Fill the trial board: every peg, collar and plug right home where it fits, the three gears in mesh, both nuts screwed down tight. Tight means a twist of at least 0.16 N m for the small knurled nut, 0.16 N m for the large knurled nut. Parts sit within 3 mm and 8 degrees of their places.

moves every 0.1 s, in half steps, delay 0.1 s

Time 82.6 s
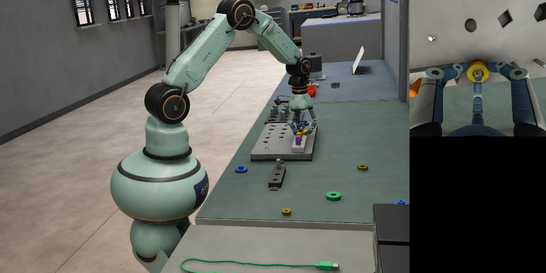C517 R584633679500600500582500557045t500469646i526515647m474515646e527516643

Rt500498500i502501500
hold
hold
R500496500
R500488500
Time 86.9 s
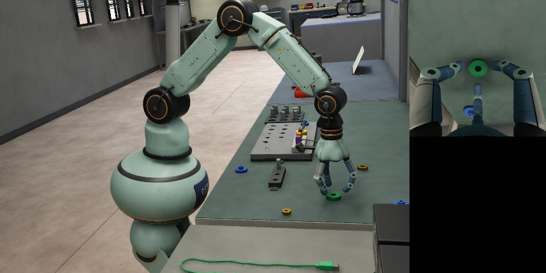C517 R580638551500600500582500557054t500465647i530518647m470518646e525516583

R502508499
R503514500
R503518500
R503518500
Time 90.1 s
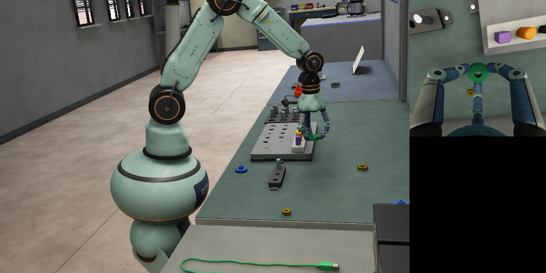C517 R582620629500600500582500557036t500475646i523513646m476514646e517502618

R502480602500500500500t500509497i488492495m512493496
R503480603t500511496i486491494m513492494
R504480600t500508497i490493496m509495496
R503480603t500509497i489493496m511494496
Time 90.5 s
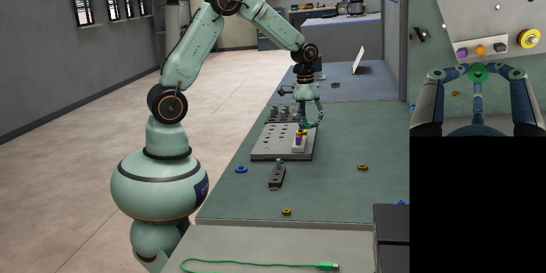C517 R583616651500600499582500557037t500475646i523513646m476514646e517503627

R502482599m510494496
R503484596t500508498i490493496m509495497
R503494586
R502512569t500508497
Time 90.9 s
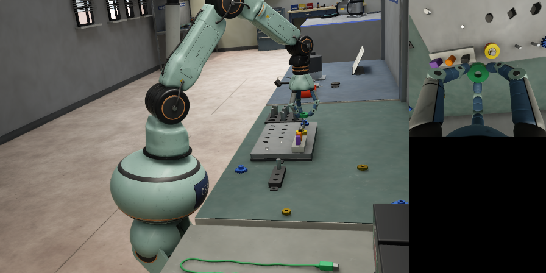C517 R584613672500600499582500557037t500475647i523513646m476514646e519506636

R501532544
R500546523
R500548507
R500538500m509494496
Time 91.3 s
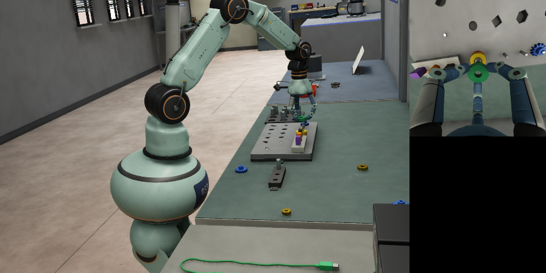C517 R584621679500600500582500557037t500475646i523513646m476514646e523511640

R500524500
R500510500
hold
hold
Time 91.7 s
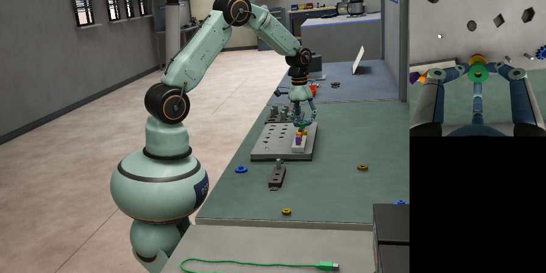C517 R584625679500600500582500557037t500475646i523513646m476514646e524512641

R500500500
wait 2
R500502500
R498504501
R498508501
R498510501
R500510500
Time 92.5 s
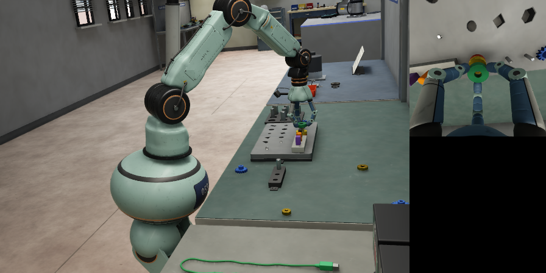C517 R584626679500600500582500557037t500475646i523513646m476514646e524513641

R500510500
R500512500t500509497i489494496
R500514500t500511496i487493495m511494496
R500512500t500509497i489494496m508495497
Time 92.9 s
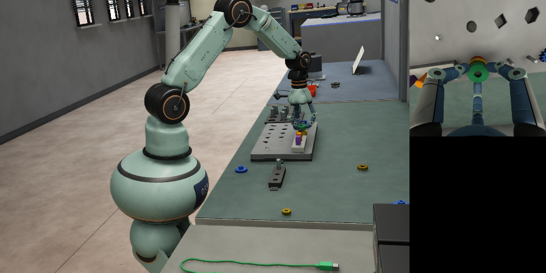C517 R584629679500600500582500557037t500474646i523513646m476513645e525514642

R500512500i490494496
R500510500m509495497
hold
Rt500510496i489493495m511494496
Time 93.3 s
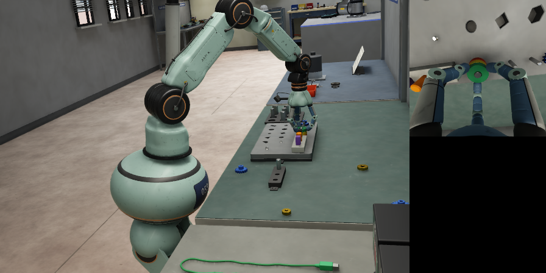C517 R584630679500600500582500557038t500474646i523513647m475513646e526514642

Rt500511496i487492495m512493495
Rt500512495i486491494m514492494
Rt500506498i493496498m507496498
R501502502t500499500i500500501m500500501
R501500502t500498500i502501500m498501500
Rt500496500i504502500m497502500
Rt500494500i506503500m495504500
Rt500493500i505503500
Rt500496500i503502500m498501500
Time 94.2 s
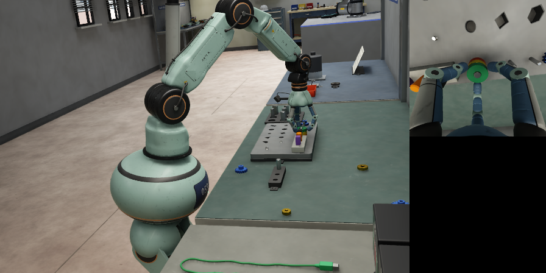C517 R584630679500600500582500557048t500468646i528515647m472516646e526514642

Rt500499500
R499498498
R500488500
R500474500
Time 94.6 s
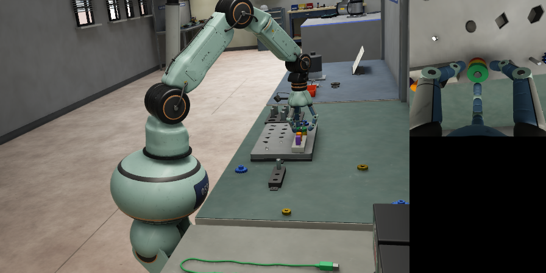C517 R584628679500600500582500557052t500466646i530517647m470517646e525514642

R499460498
R500446497
R499442488t500505500i495498500m504498500
R492450473
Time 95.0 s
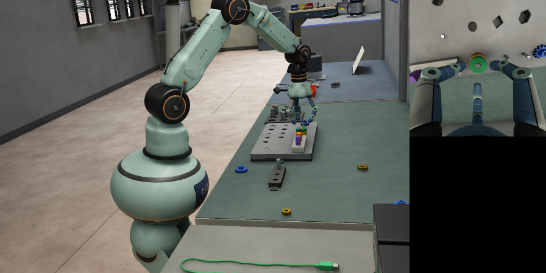C517 R583618678500600500582500557050t500467646i529516647m471516646e521509639

R485470451t500505500i495497500m504498500
R480488427t500504500i496498500m504498500
R476504413t500502500i497498499
R473510402t500506498i492495497m508496498
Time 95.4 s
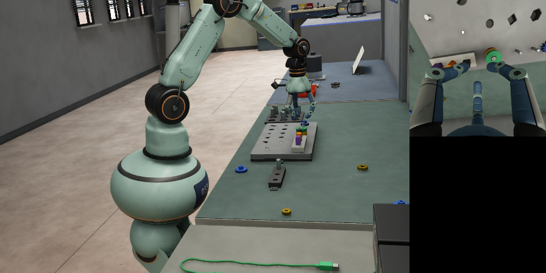C517 R579615664500600500582500557038t500473646i523514647m476514646e516502631

R472514398t500502499i497498499m502499499
R472514401t500499501i502501501m500500501
R472512401
R472512401m498501501
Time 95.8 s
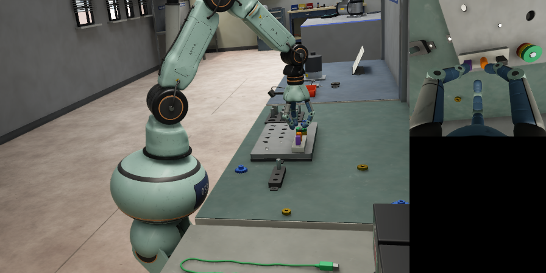C517 R572618638500600500582499557036t500473647i522513646m478513647e510498621

R473514402
R473514402
R472514401
R471514399
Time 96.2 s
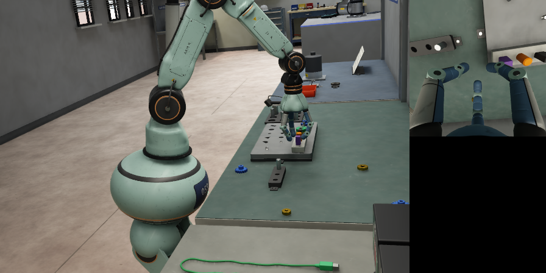C517 R567621619500600500582500557037t500473647i523513647m477513647e507495613

R472514401
R473512399
R472512401
R472514401500500500500
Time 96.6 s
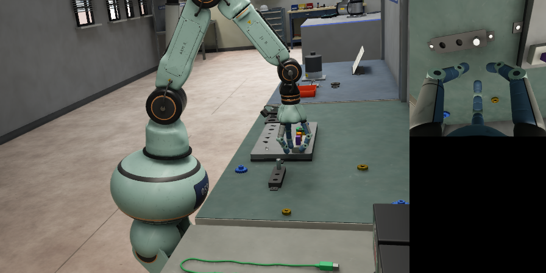C517 R560624597500600500582500557037t500473647i523513647m477513647e505495606

R472514401
R472514398
R473514399
R475514401
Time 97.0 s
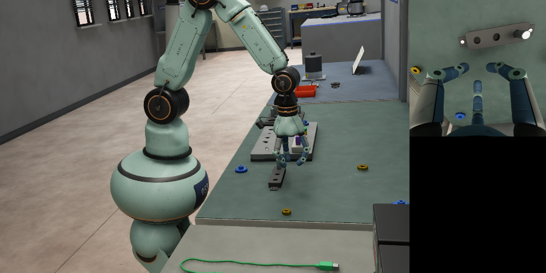C517 R554627575500600501582499557037t500473647i523513647m477513647e505496598

R473514399
R473514399
R473514399
R473514402
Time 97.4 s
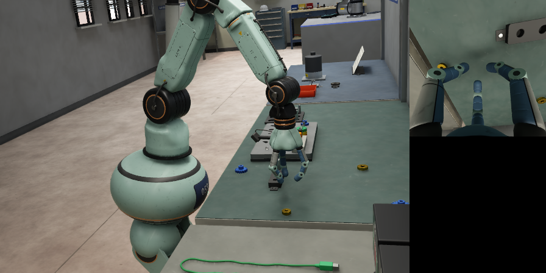C517 R548630553500600501582500557037t500473647i523513647m477513647e506500587

R475518408
R479524423
R486528445
R491528469
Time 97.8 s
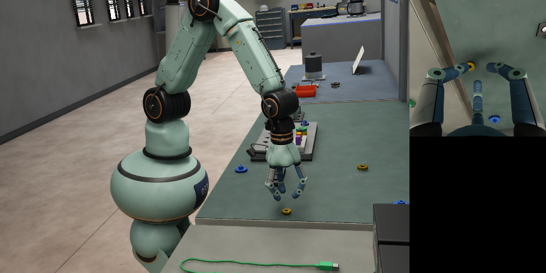C517 R543635536500600501582500557037t500473647i523513647m477513647e507505577

R497520487
R499512496
hold
R500502500
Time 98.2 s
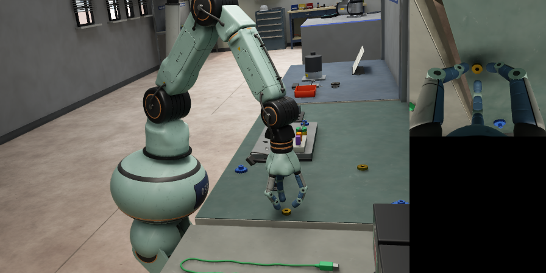C517 R542638534500600500582500557037t500473647i523513647m477513647e508507575

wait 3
R502502499
R503506498
R502514496
R502520496
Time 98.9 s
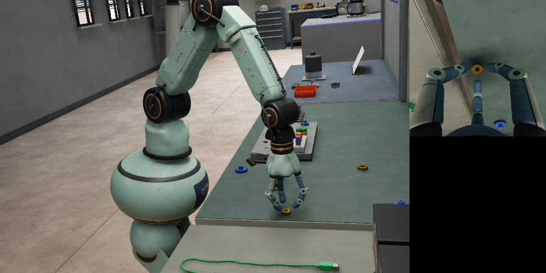C517 R543639534500600500582500557037t500473647i523513647m477513647e509508574

R500518497
R500516500t500506500i496497500m504498500
R500510500
R500504500t500506500i495497500m504498500
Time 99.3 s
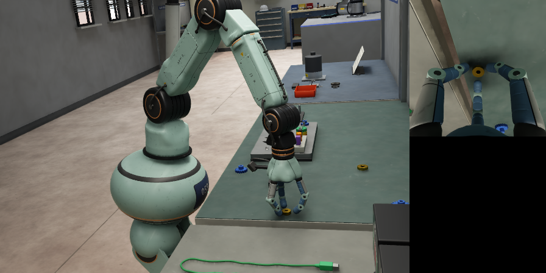C517 R543643533500600500582500557031t500477647i521512647m479512647e511510572

R500502500t500506500i495498500m504497500
Rt500506500i495498500m504497500
Rt500506500i495497500m504497500
Rt500502499i499499499m501500499
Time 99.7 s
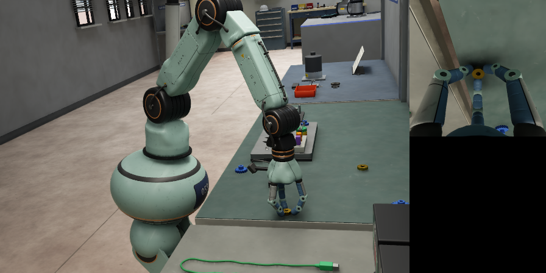C517 R543643533500600500582500557022t500482647i517510647m482510647e511510572

Rt500506497i493495496m507496497
R500498500t500510495i488492493m512493494
R500494500t500513493i484490491m516491491
R500480500m515491492
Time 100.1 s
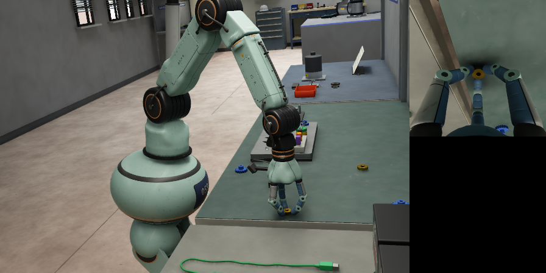C517 R543643533500600500582500557020t500484647i516510646m484509646e511510573

R501466502t500512494
R501456512t500510496i487492493m512492494
R503452523500498500500t500508497i489494495m510494495
R506460548500496500500
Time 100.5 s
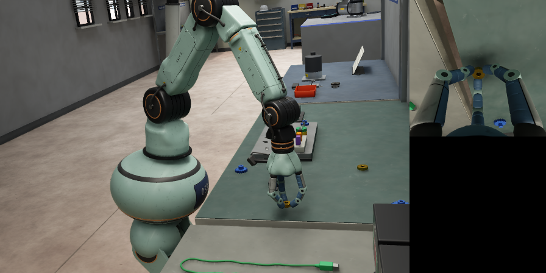C517 R543634536500600500582500558020t500484647i516510646m484509646e507504578

R509474571500494500500
R511484590501494502500
R512492599501492502500
R513494603502492499500t500510495i487493493m511493494
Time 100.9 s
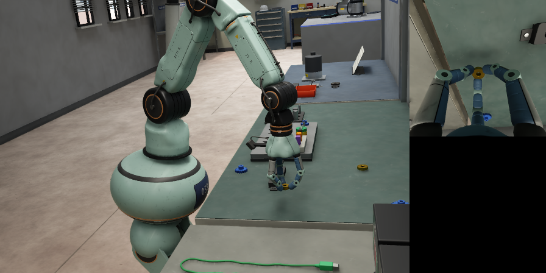C517 R546630554500600499579501562020t500484647i516510646m484509646e505499589

R515494605502492499500t500511494i486492492m513492493
R513496606500492500500t500512494i484491492m514491492
R513496606501492502500i485491492
R515494605503492500500
